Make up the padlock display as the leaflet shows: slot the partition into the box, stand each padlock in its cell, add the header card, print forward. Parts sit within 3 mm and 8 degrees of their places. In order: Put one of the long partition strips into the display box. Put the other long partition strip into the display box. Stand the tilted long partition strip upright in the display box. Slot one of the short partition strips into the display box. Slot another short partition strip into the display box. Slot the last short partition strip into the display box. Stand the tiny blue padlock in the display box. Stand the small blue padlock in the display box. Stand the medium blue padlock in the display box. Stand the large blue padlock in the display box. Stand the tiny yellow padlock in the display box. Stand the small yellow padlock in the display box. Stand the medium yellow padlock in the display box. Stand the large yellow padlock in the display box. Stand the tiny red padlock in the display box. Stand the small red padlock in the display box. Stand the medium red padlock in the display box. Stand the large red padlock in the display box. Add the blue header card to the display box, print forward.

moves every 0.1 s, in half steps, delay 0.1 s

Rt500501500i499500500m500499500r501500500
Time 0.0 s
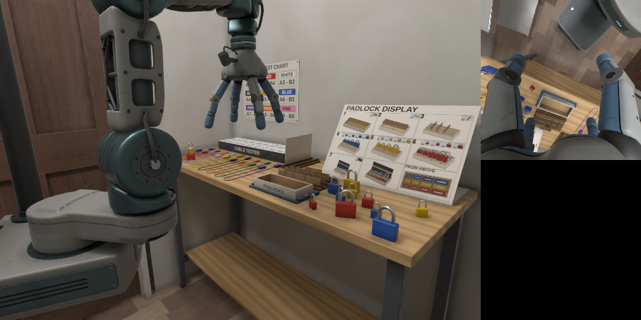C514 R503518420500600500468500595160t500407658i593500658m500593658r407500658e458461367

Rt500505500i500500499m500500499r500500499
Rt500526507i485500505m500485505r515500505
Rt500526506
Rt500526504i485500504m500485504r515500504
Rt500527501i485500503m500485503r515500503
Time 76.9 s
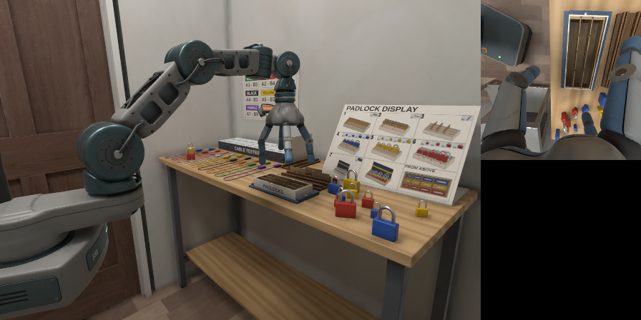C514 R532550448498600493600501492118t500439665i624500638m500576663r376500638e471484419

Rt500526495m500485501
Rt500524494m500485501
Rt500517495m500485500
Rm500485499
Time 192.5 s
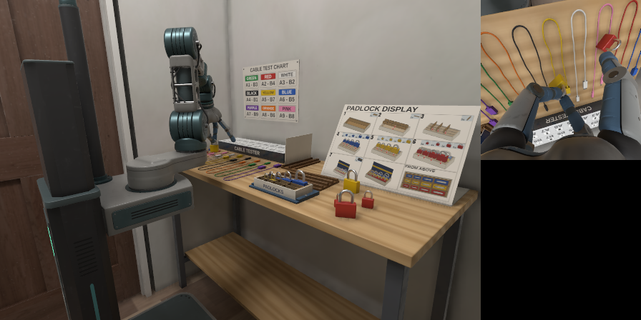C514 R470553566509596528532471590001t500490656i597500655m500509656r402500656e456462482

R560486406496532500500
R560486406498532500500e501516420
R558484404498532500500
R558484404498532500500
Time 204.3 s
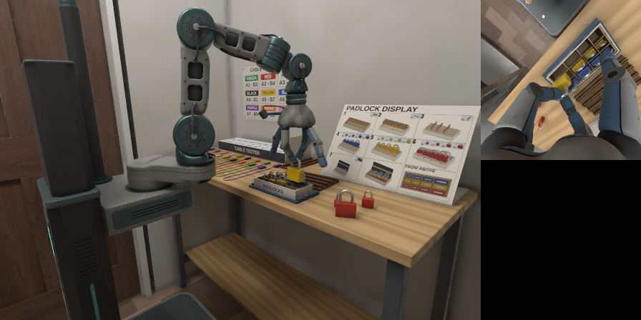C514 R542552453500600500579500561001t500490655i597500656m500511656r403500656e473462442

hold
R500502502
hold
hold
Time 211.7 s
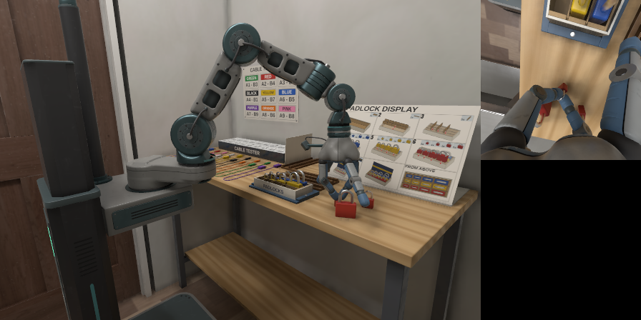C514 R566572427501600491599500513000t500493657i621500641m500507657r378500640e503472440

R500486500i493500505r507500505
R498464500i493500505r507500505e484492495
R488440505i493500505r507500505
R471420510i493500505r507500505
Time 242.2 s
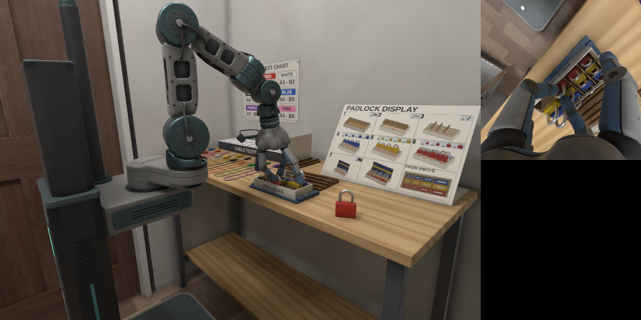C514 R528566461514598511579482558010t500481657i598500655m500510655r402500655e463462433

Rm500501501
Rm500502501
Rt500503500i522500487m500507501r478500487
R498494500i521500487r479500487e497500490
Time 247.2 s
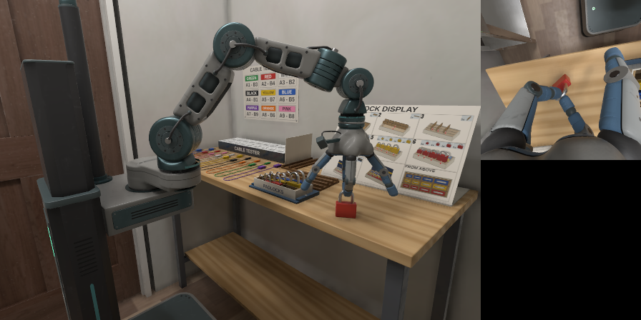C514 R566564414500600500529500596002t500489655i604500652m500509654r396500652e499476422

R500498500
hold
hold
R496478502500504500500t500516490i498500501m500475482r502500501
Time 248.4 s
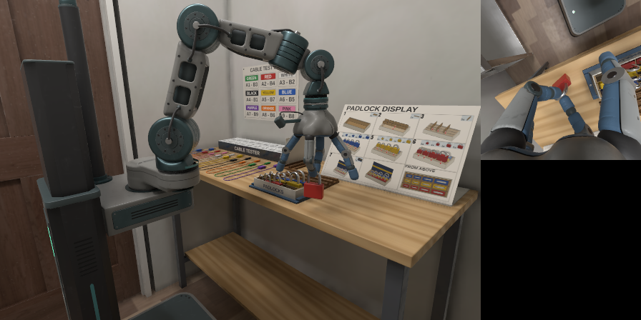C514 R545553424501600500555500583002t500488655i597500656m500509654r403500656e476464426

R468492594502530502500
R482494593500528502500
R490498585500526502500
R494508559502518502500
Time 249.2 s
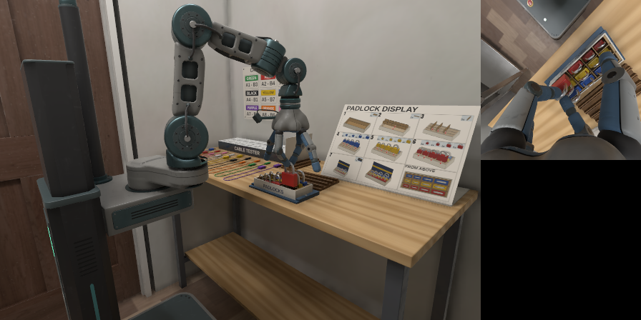C514 R536554451500600500578500562002t500488655i597500656m500509654r403500656e471462435

hold
hold
hold
R500502500
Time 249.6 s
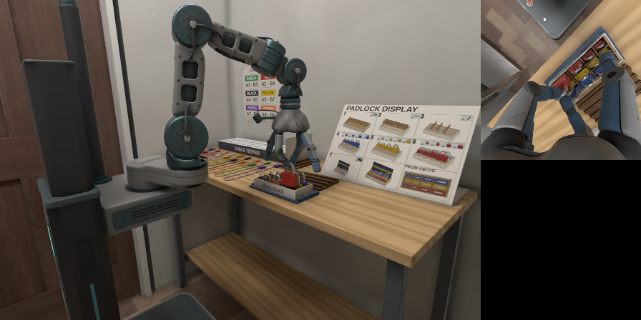C514 R537554451500600500578500562002t500488655i597500656m500509654r403500656e471462435

R500504502
R500508502
R500510500
R500510500
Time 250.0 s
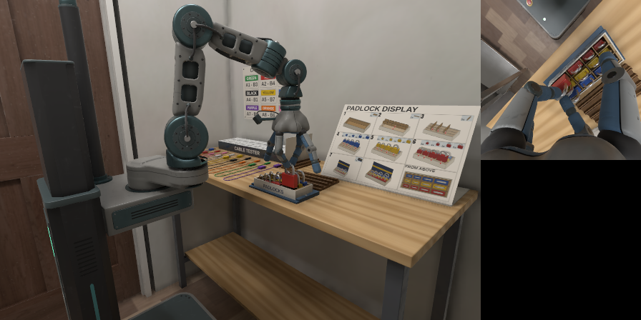C514 R537555451500600500578500562002t500488655i597500656m500509654r403500656e472462435

R500510500
R500510500
R500510500
R500510500e504502494
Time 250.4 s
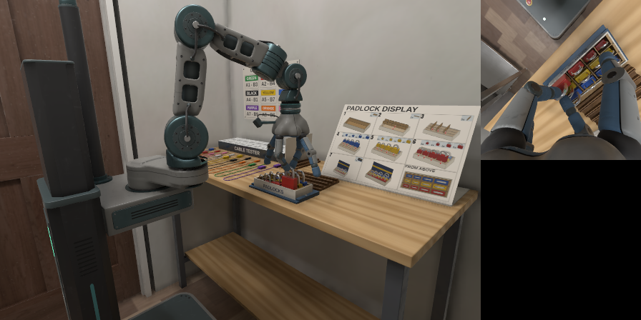C514 R537558451500600500578500562002t500488655i597500656m500509654r403500656e473463435

R500510500
R500510500
R500510500
R500510500
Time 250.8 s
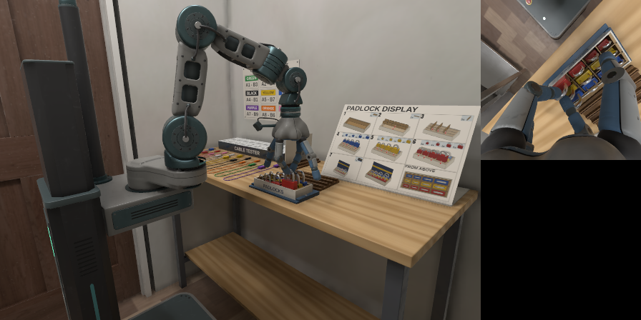C514 R537560451500600500578500562002t500488655i597500656m500509654r403500656e474463435

R500510500
R498508500
R498506500
hold
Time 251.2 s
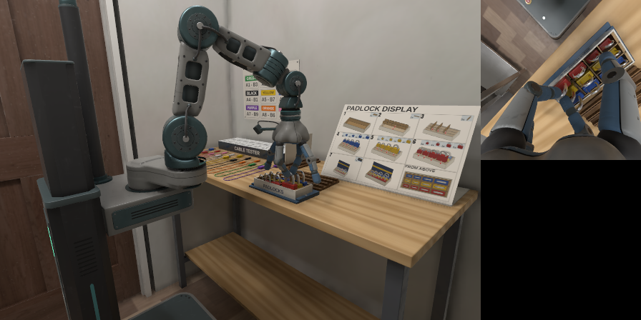C514 R537562451500600500578500562002t500488655i597500656m500509654r403500656e475463435

hold
hold
Rt500493500m500503500
Rt500494499m500504500
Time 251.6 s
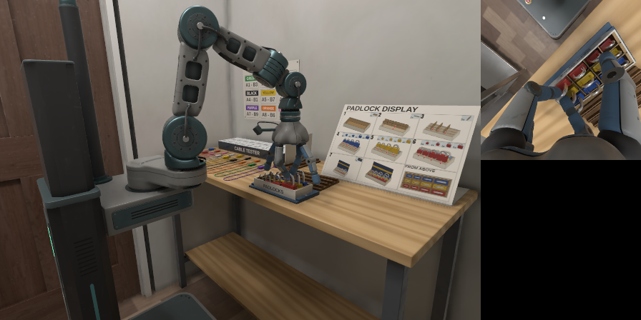C514 R537563451500600500578500562002t500488655i597500656m500509654r403500656e475463435

Rt500494499
R500502500m500504500
Rt500501500m500501500
Rt500502501m500499501
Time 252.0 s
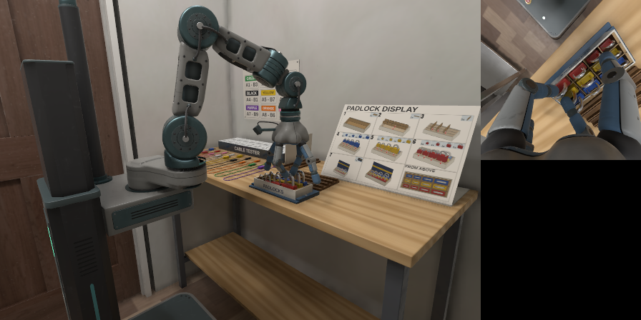C514 R537563451500600500578500562012t500481654i597500656m500513654r403500656e475463435

Rm500497500
Rt500501501m500496500
Rt500501500
hold
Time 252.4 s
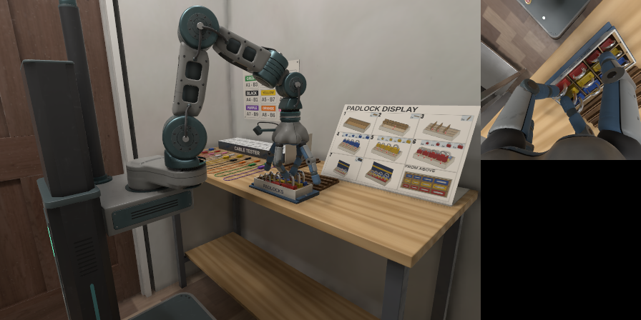C514 R537563451500600500578500562008t500483655i597500656m500511654r403500656e475463435

Rm500501500
Rm500502500
R500498500t500500502i527500482m500506503r473500482
R500492500m500506503
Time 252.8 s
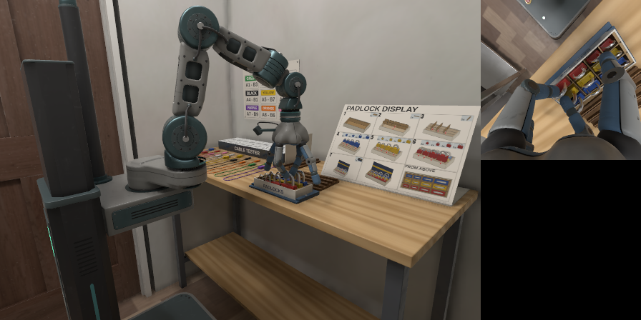C514 R537563451500600500578500562008t500484655i598500656m500511654r402500656e475463435

R500484500t500500502m500505503
R498476500t500504498i506500495m500492496r494500495
R498468500t500511493i497500502m500481489r503500502
R500458500t500500501i501500499m500502501r499500499
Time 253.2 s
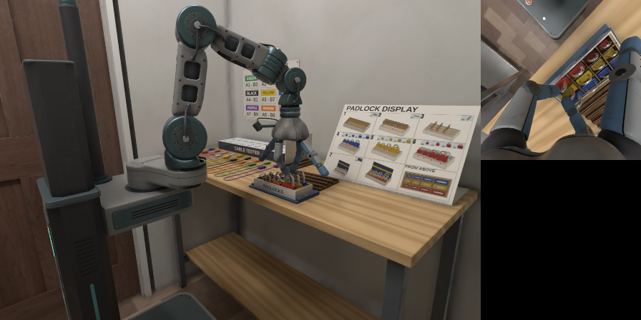C514 R536559451500600500578500562006t500486656i622500640m500511655r378500640e474463435

R502456500t500496503
R500470500
hold
Ri501500499r499500499
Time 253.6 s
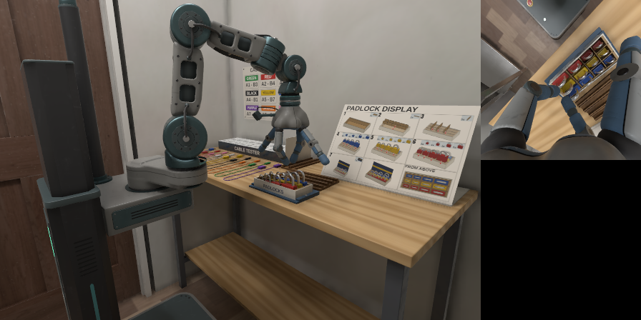C514 R536552451500600500578500562011t500485657i623500639m500515657r377500639e471462434

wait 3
R502500500
R502502500
hold
hold
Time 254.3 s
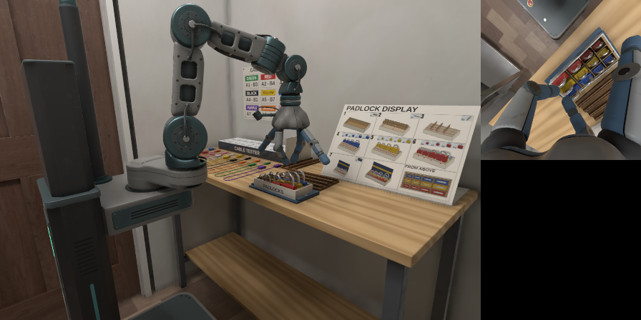C514 R537552451500600500578500562012t500484657i624500638m500516657r376500638e471462434

hold
Rt500496502i499500501m500504502r501500501
Rt500477507i492500507m500523507r508500507
Rt500454507i481500514m500550507r519500514
Rt500437500i474500517m500563501r526500517
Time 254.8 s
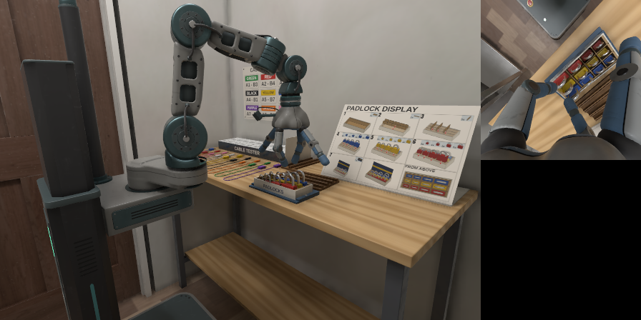C514 R537552451500600500578500562038t500471662i620500642m500527662r380500642e471462434

Rt500445493i477500513m500557493r523500513
Rm500536492
Ri493500503r507500503
Rt500496499
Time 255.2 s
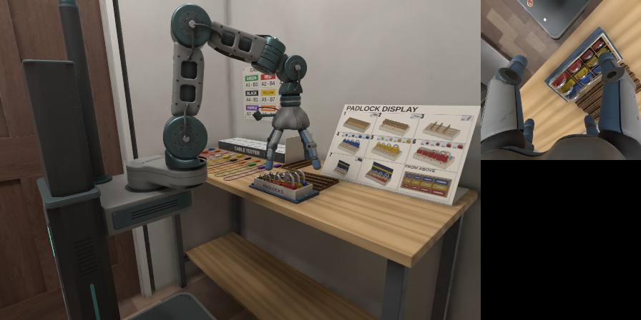C514 R537552451500600500578500562160t500408658i596500657m500589659r404500657e471462434

hold
Rt500507500i501500498m500499499r499500498
Rt500526507i485500505m500485505r515500505
Rt500526506
Rt500526503i485500504m500485504r515500504
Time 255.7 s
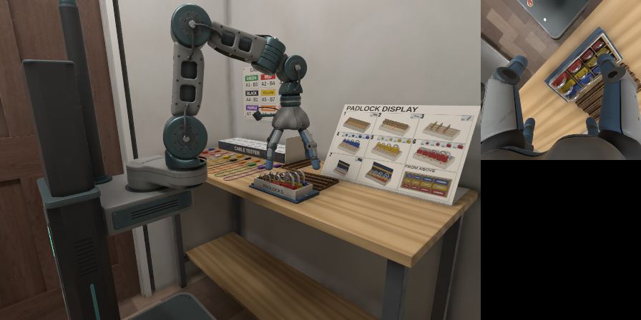C514 R537552451500600500578500562155t500416659i592500657m500590658r408500657e471462434

Rt500527501i485500503m500485503r515500503
Rt500526499i485500503m500485503r515500503
Rt500526497i485500502m500485502r515500502
Rt500525494i485500501m500485501r515500501
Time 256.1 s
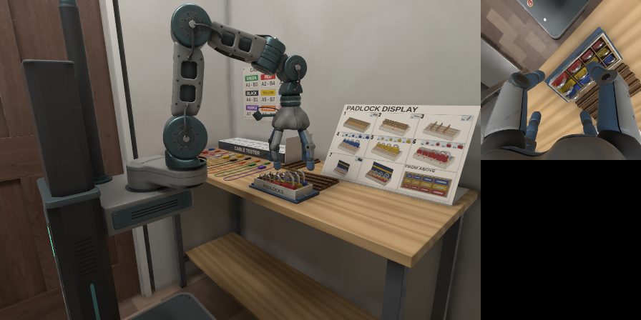C514 R537552451500600500578500562100t500452664i572500663m500571664r428500663e471462434

Rt500518495i485500501m500485501r515500501
Ri485500500m500485500r515500500
Rt500504499i485500499m500485499r515500499
Ri485500499m500485499r515500499
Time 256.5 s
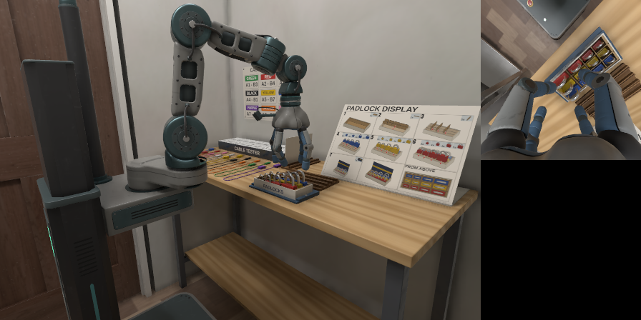C514 R537552451500600500578500562058t500476658i555500664m500553665r445500664e471462434

Ri485500498m500485498r515500498
R500494502i485500497m500485497r515500497
R500482502i485500497m500488497r515500497e500484498
R500466500i487500496m500491497r513500496e500466498
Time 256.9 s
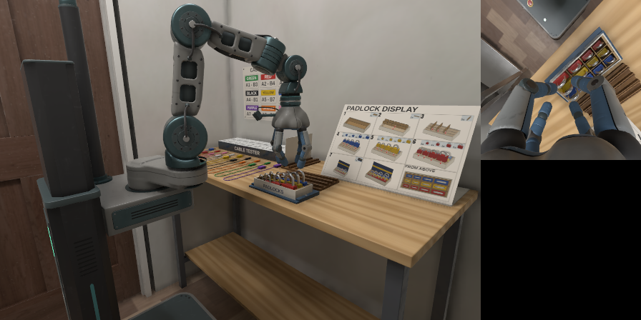C514 R537552451500600500578500562038t500478658i537500662m500535663r463500662e471462434

R500452498i490500496m500493497r510500496e498456498
R500448500i493500497m500494497r507500497e496456498
R500452500m500495497e498458500
R500462500e502458500
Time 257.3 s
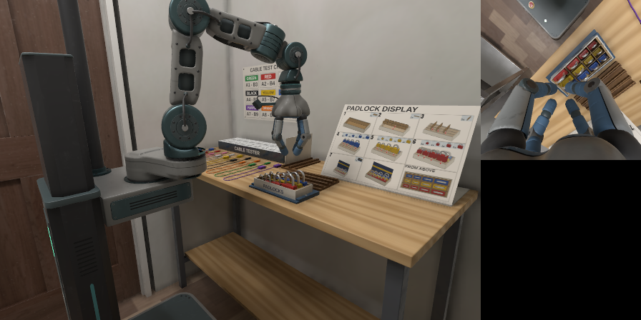C514 R537542451500600500578500562029t500478658i524500658m500525659r476500658e470454434

R500478500e504464500
R500494500
hold
hold
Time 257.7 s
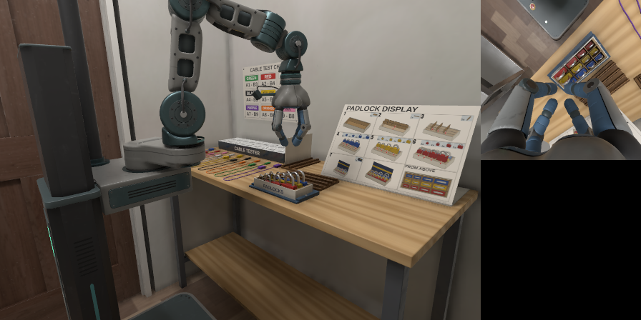C514 R537537451500600500578500562026t500478658i522500658m500522658r478500658e471447434

hold
R500498504500502500500i501500500r499500500
R508500524500506500500
R515502547500512500500
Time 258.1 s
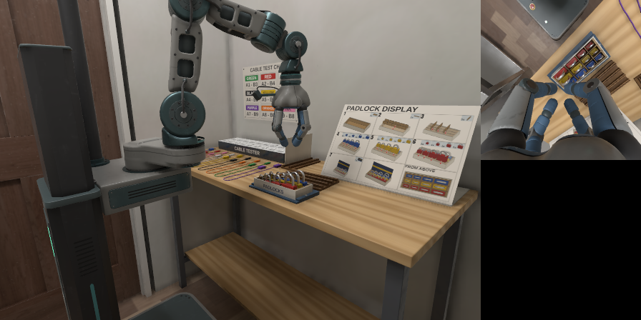C514 R537537451500600500578500562025t500478658i522500658m500522657r478500658e471448434

R523502575500518500500
R528502594500522500500
R531504604500524500500
R531504606500524498500
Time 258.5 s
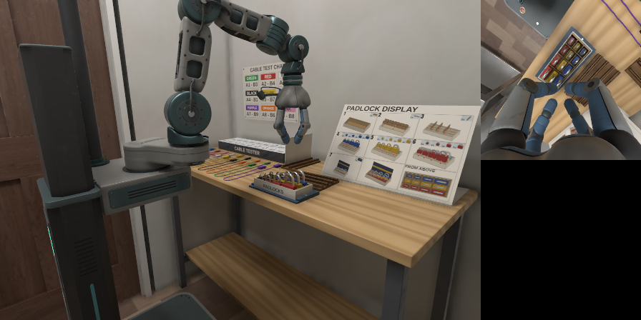C514 R541538465500600500585500552025t500478658i523500658m500522657r477500658e478448441

R531504606500524498500
R531504606502524500500
R531504606502524500500
R531504604500524498500
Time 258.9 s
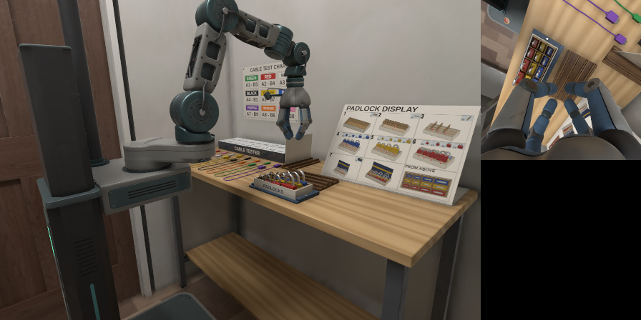C514 R548539488499600500593501536025t500478658i523500658m500522657r477500658e488451455

R531502606500524498500
R531504606502526498500
R533504606502526498500
R531504604500524498500
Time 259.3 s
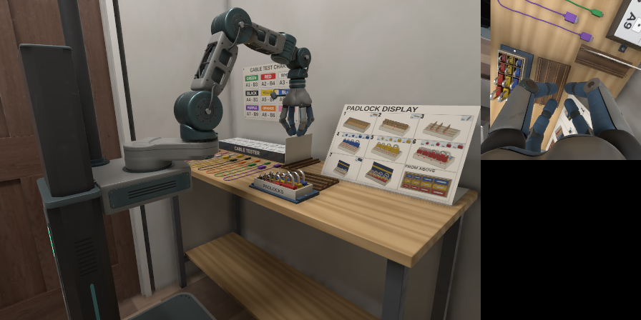C514 R555539511500600500598500518025t500478658i523500658m500522657r477500658e497456471

R531504606500524500500
R531504604502524498500e538550580
R531504598502522498500e533556576
R526508588502520498500
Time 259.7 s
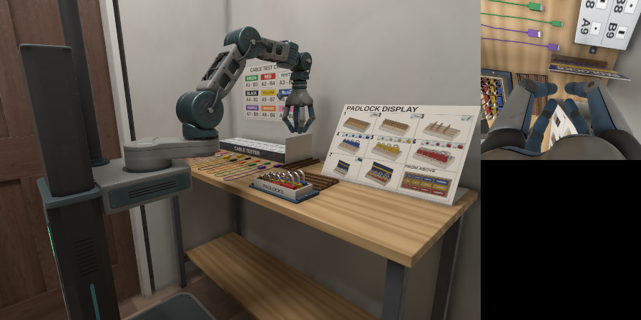C514 R561540533500600500600500499025t500478658i523500658m500522657r477500658e505465489

R518516565500516498500
R513522537500510498500
R507516514
hold
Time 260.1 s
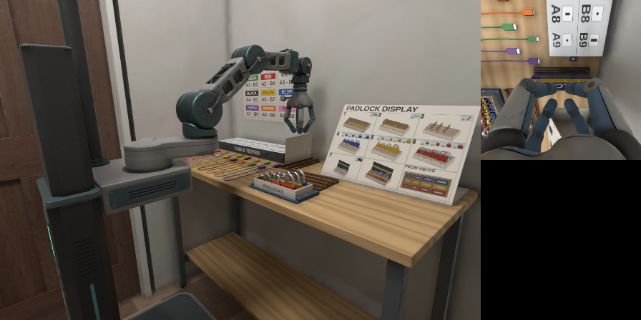C514 R565543547500600499599500488025t500478658i523500658m500522657r477500658e510475502

hold
hold
R498506496
R498514496502498502500
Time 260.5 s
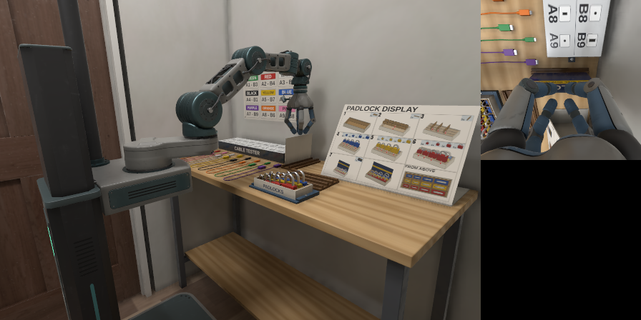C514 R566544548500600500599500487025t500478658i523500658m500522657r477500658e510476502

R498520496
R500522498500500500500
R500518500
R500512500
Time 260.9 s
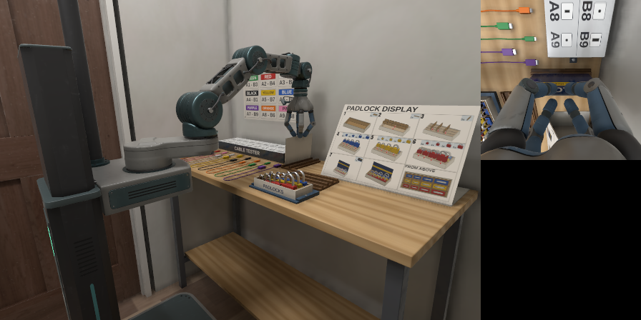C514 R565548547500600501599500488025t500478658i523500658m500522657r477500658e510476501

hold
hold
hold
Rt500505500i494500500m500495500r505500500
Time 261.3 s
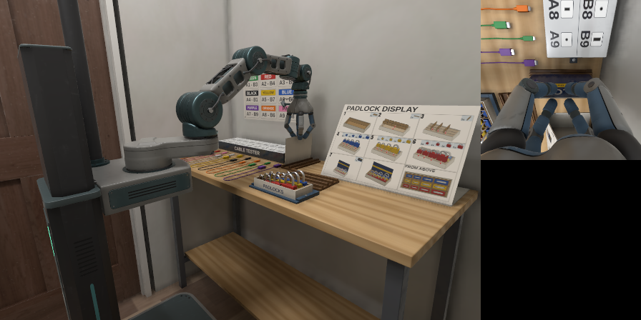C514 R565549547500600500599500488025t500478658i523500658m500522657r477500658e510476501

hold
Rt500505500m500495500r505500500
Rt500505500i494500500m500495500r506500500
Rt500505500i494500500m500495500r506500500
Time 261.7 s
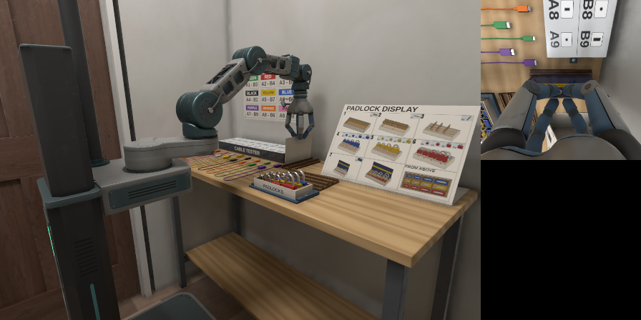C514 R566549547500600500599500488015t500483658i517500658m500517658r482500658e510476501

Rt500505500i494500500m500495500r506500500
Rt500505500i494500500m500495500r506500500
Rt500501499i498500499m500498499r502500499
Rt500509494i485500491m500486492r515500491
Rt500517488i473500481m500474482r527500481
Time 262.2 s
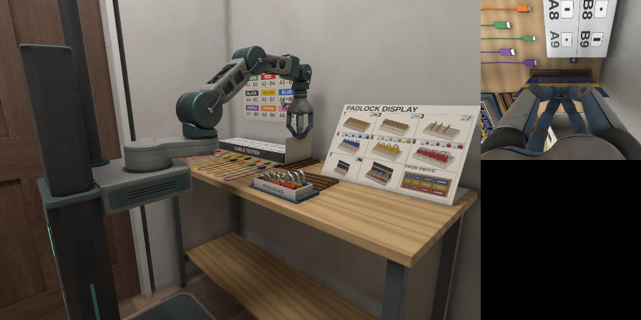C514 R565549547500600500599500488007t500488658i513500659m500514658r487500659e510476501

R500496500500498500500t500522485i466500474m500467475r533500475
R500476498500496500500i468500476m500469477
R497458492500488500500t500520488
R490460473498468500500m500470478r531500478
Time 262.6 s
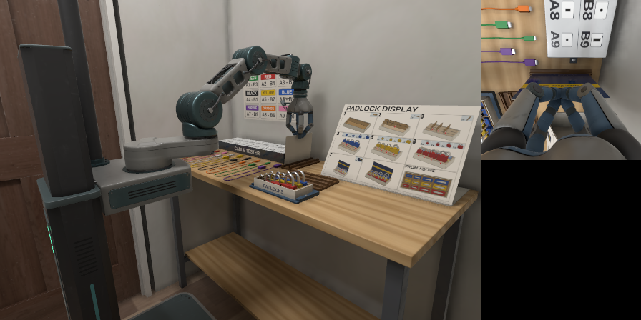C514 R566548547500600500599500489001t500490655i510500656m500511656r490500656e510475501

R482472449498450500500
R478484435498440502500
R477490431498438502500
R477494433496438500500
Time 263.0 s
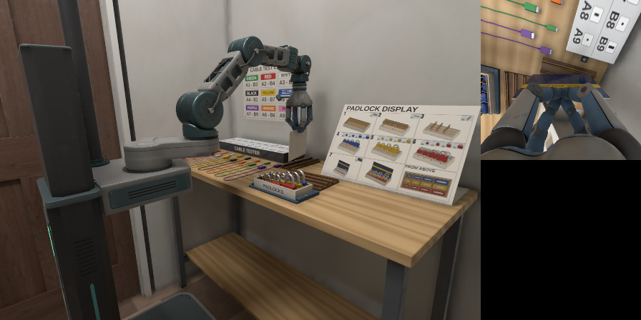C514 R562541538500600500598500521002t500490656i510500656m500511656r490500656e507468493

R477494431496438500500
R475494432496438500500
R475494432496438500500e476478442
R475494434498438500500e474478442
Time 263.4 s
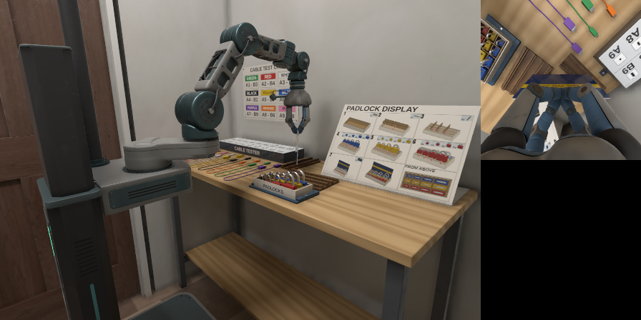C514 R558540523501600498578501562002t500490656i510500656m500511656r490500656e501461481

R477494431498438500500e472476444
R477496433498438500500
R475494432496440498500
R473494426498446498500
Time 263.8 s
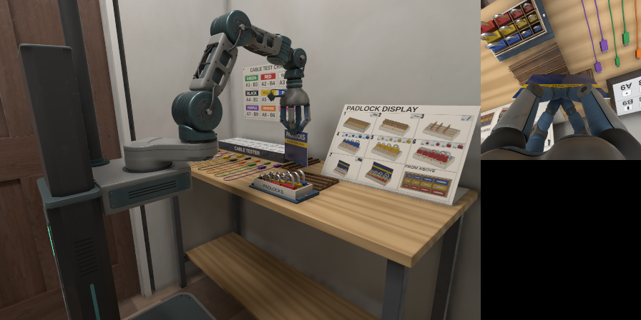C514 R553539511503600497547501588002t500490656i510500656m500511656r490500656e495456469

R472494420498456500500
R470494410498474500500
R467492404
R468492406
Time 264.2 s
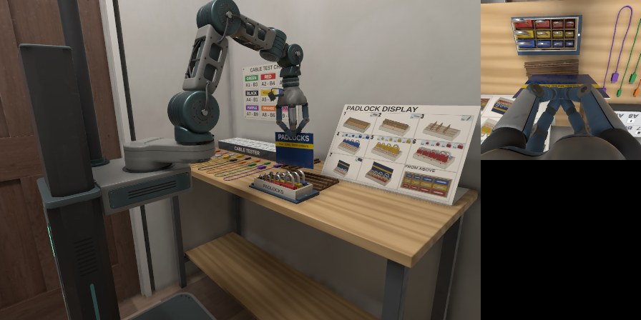C514 R548538494505600497513502599002t500490656i510500656m500511656r490500656e486451455

R470498416
R480510441
R488518467
R495514486
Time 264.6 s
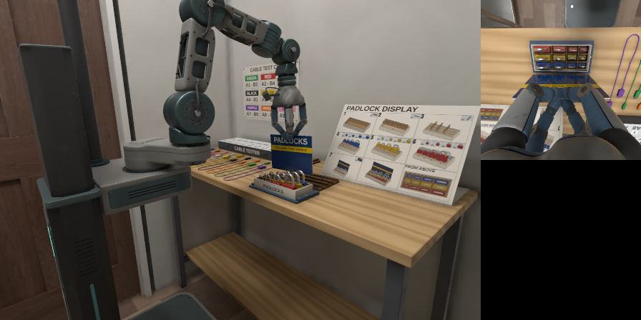C514 R541538474506600498511502599002t500490656i510500656m500511656r490500656e477449444

hold
hold
hold
R500500500
R498504498
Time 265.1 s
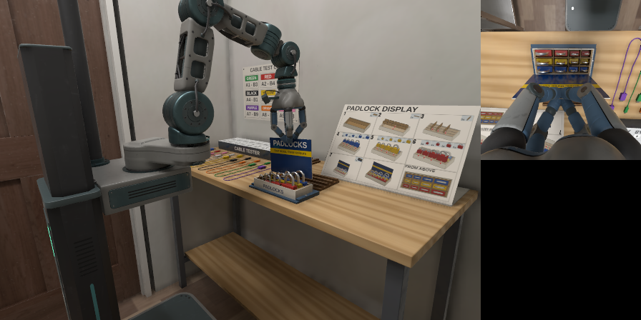C514 R540540473505600497512502599002t500490656i510500656m500511656r490500656e477449443

R496508498502500500500
R496510498
R498510498502502498500
R500508502
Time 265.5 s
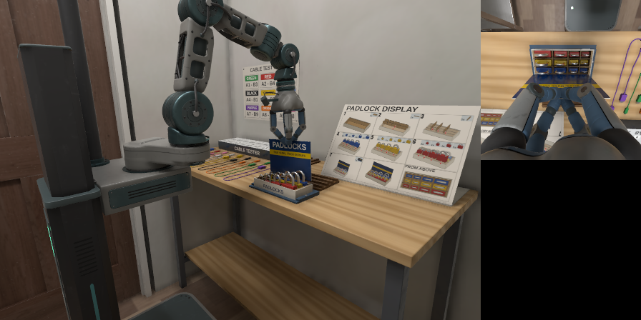C514 R539541472505600498512501599002t500490656i510500656m500511656r490500656e477449443

R502504502t500519488r531499477
R504502504
R506502504
R504502504
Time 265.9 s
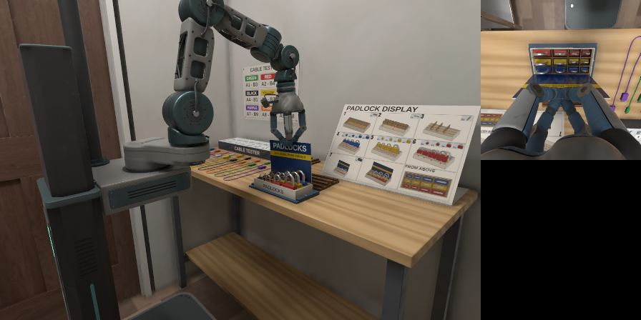C514 R540542473506600498512501599002t500490656i510500656m500511656r490500656e477449443

R500502502
R496504502
R492506505
R492508505
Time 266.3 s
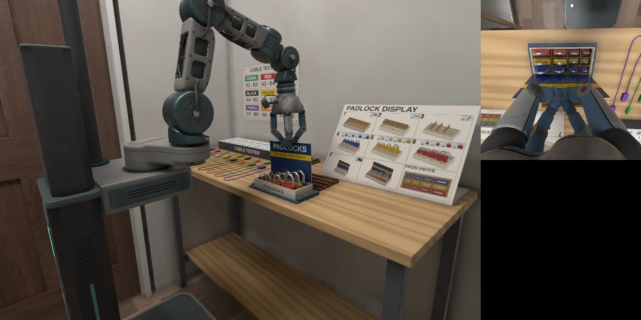C514 R540543473506600498512501599002t500490656i510500656m500511656r490500656e478449443

R496510502
R500510498
R502510496502500502500
R504510494504500504500
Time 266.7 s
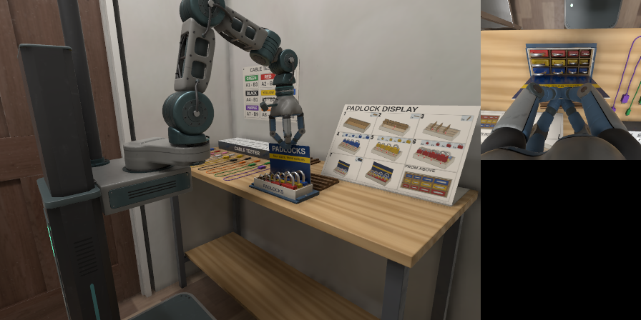C514 R539545474506600498512501599002t500490656i510500656m500511656r490500656e478449444

R504510494504500504500
R504510496504500502500
R504510498504500502500
R502510496
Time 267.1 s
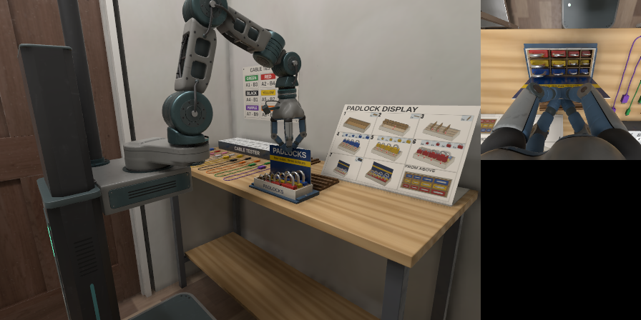C514 R540547473504600501512498599002t500490656i510500656m500511656r490500656e480449443

R502512496502500502500
R502512498
R500510500
R500510500
